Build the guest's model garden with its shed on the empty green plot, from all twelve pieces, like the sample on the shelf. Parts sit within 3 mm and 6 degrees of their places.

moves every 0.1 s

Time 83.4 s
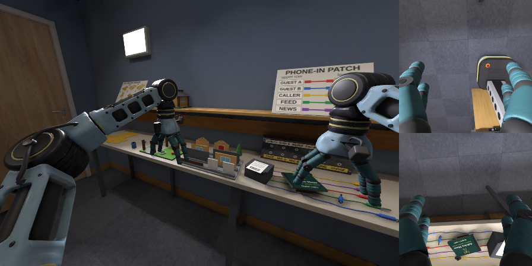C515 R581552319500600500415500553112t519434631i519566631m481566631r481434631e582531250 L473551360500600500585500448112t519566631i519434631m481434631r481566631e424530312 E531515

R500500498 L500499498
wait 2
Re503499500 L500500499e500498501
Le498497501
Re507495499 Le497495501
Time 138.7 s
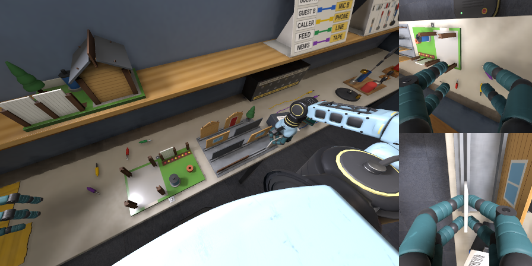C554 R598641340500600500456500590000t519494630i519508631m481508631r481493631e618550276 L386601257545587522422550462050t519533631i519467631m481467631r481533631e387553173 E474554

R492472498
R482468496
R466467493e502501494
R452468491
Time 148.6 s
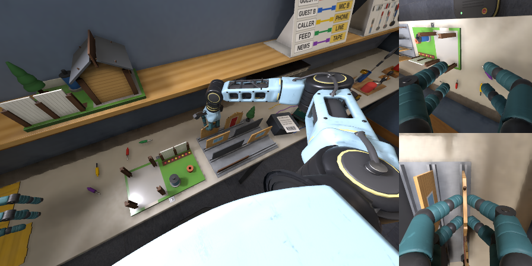C554 R514632356496600508456491590002t519490631i519508631m481508631r481490631e583556321 L387602256545587522422550462050t518533631i519467631m481467631r481533631e387553172 E474554

R501490499t500523488i500471480m500468479r500532480
R500479498t500523486i500469478m500466476r500533477
R499469492t500522487r500532478
R495463484500501500500
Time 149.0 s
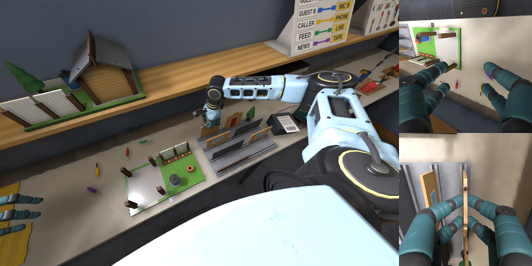C554 R514627355496600508456491589000t519493630i519507630m481506631r481492630e585555320 L387602256545587522422550462050t519533631i519467631m481467631r481533631e387553172 E474554

R487459472
R479458462r500532478
R468461457
R460466457499500499500e470487514 Le499499501
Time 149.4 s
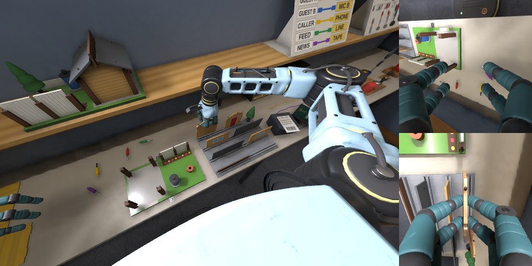C554 R507612344496599509457490590000t519493630i519507630m481506631r481492630e583551321 L387602256545587522422550462050t519533631i519467631m481467631r481533631e387553172 E474554

R452473460e457489518
R446479463e449490518 Le500501500
R442485466e442492515
R440489469 Le500503500
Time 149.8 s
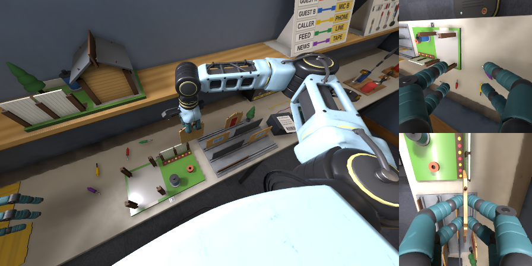C554 R489604331497600508457491590000t519493630i519507630m481506631r481492630e567547327 L387602256545587522422550462050t518533631i519467631m481467631r481533631e388553172 E474554

R439492470
R438494471499500501500
R438497470
R438498470
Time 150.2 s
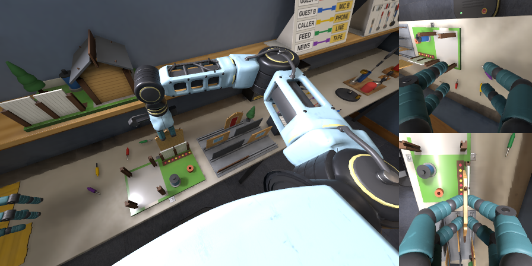C554 R467602321498600507457492590000t519493630i519507630m481506631r481492630e544546329 L387602256545587522422550462050t519533631i519467631m481467631r481533631e388553172 E474554

R439499470
R439500470
R439502470
R442505472
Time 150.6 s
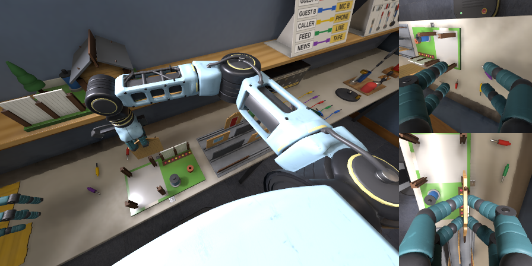C554 R445602311498600507457493590000t519493630i519507630m481506631r481492630e522547322 L387602256545587522422550462050t519533631i519467631m481467631r481533631e388553172 E474554

R453510478e453505471
R468513485500499501500e467505477
R483510493
hold
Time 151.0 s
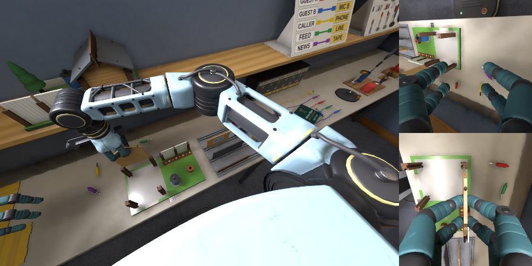C554 R431606305498600507457493590000t519493630i519507630m481506631r481492630e509548314 L387602257545587522422550462050t519533631i519467631m481467631r481533631e388553172 E474554

hold
hold
hold
hold
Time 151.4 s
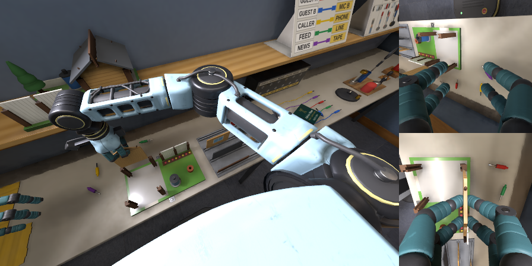C554 R431606305497600507457493590000t519493630i519507630m481506631r481492630e508549313 L387602257545587522422550462050t518533631i519467631m481467631r481533631e388553172 E474554

hold
hold
R502500500
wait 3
R501501502498499499500
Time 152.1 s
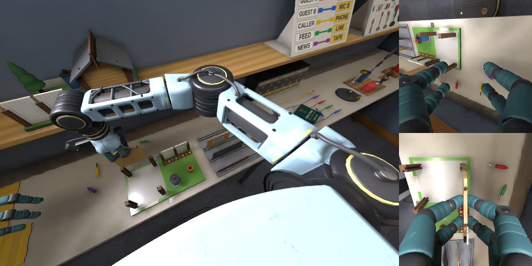C554 R431607305497600507456493590000t519493630i519507630m481506631r481492630e508549314 L387602257545587522422550462050t518533631i519467631m481467631r481533631e388553172 E474554

R500503504497499498500
R500505503497499498500
R500505502i500470479m500466475
R501506500
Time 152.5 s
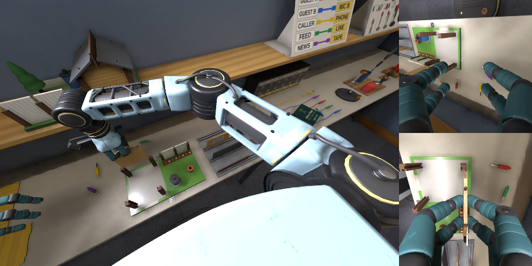C554 R430608307499600503455497589000t519493630i519507630m481506631r481492630e507550313 L387602257545587522422550462050t518533631i519467631m481467631r481533631e388553172 E474554

R501506499
R502504499
hold
hold
hold
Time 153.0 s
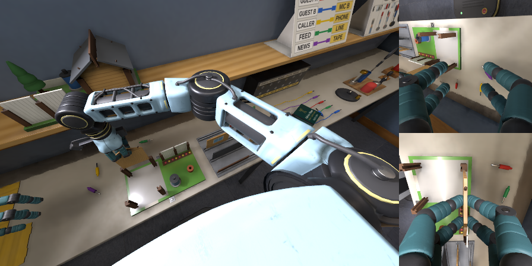C554 R430610306499600504455496589000t519493630i519507630m481506631r481492630e507551313 L387602257545587522422550462050t519533631i519467631m481467631r481533631e388553172 E474554

R501509499
R501519499
R501530499
R502535500
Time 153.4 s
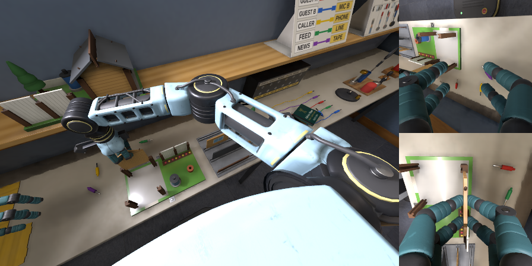C554 R430616306499600504455497589000t519493630i519507630m481506631r481492630e507554312 L387602257545587522422550462050t519533631i519467631m481467631r481533631e388553172 E474554

R502538500
R502536500
R502529499
R502520499e497507496
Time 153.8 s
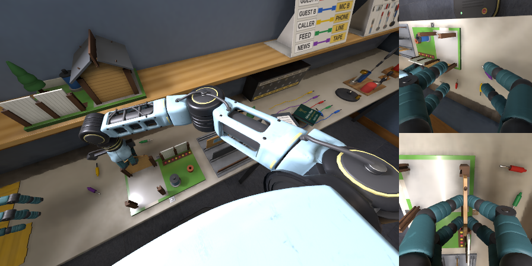C554 R430628306499600503455497589000t519493630i519507630m481506631r481492630e506560311 L387602257545587522422550462050t518533631i519467631m481467631r481533631e388553172 E474554

R501511499
hold
hold
R502499500
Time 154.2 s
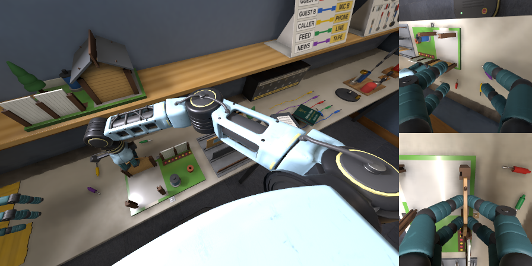C554 R430632306499600504455496589000t519493630i519507630m481506631r481492630e506561310 L387602257545587522422550462050t519533631i519467631m481467631r481533631e388553172 E474554

hold
Rt500516492i500476486m500473483r500526485
Rt500506498i500491496m500490495r500509496
R501498499t500499500i500501500m500501500r500499500
Rt500497500i500503500m500503500r500497500
R502497499t500495500i500505500m500505500r500495500
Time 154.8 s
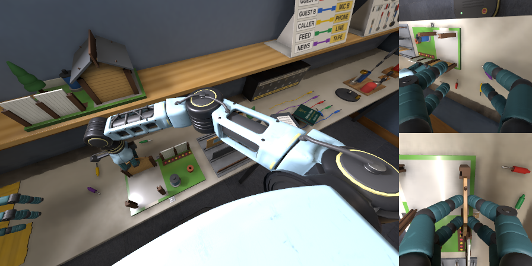C554 R430631306499600504455496589003t519490631i519510631m481509631r481489631e506561310 L387602257545587522422550462050t519533631i519467631m481467631r481533631e388553172 E474554

R502488499t500488500i500512500m500514500r500488500
R505479501t500490500m500512500r500490500
R518473507r500494500
R535474514i500503500m500503500
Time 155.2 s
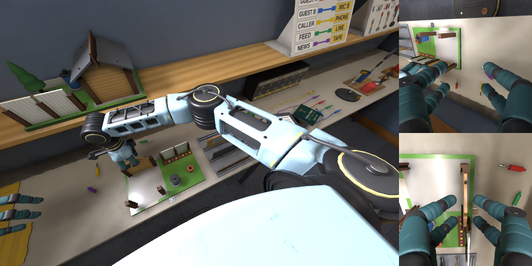C554 R432626307499600504455496589024t519479631i519520631m481520631r481479631e509558313 L387602257545587522422550462050t519533631i519467631m481467631r481533631e388553172 E474554

R550481520
R559488523e554490532
R564494523499500499500e558491528
R565498522e560492523
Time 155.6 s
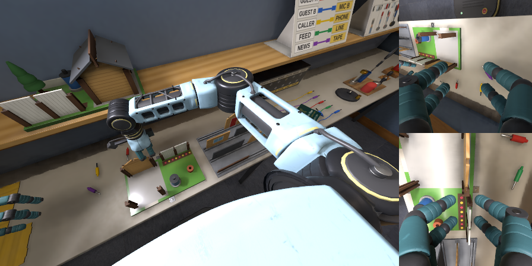C554 R450620314498600504455495589026t519479631i519521631m481521631r481479631e526554324 L387602257545587522422550462050t519533631i519467631m481467631r481533631e388553172 E474554

R565501520 Le499500502
R566502519498501499500
R567503518
R567504517
